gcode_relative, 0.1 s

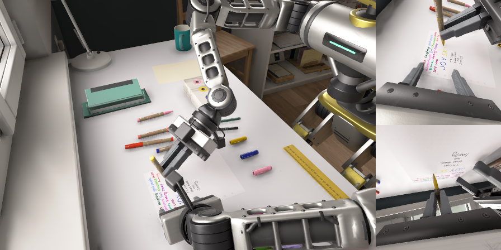R 579 6 54, 81 22 -54, -26 97 0, 11. L 579 91 16, -3 -72 -69, -100 4 0, 70. Base. Camera 688 410 536, -30 -71 -64, -91 41 -3

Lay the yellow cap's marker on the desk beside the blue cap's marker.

T1 G91 G1 X-3.3 Y2.5 Z-0.1 A0.0 B0.0 C0.0 S0.0
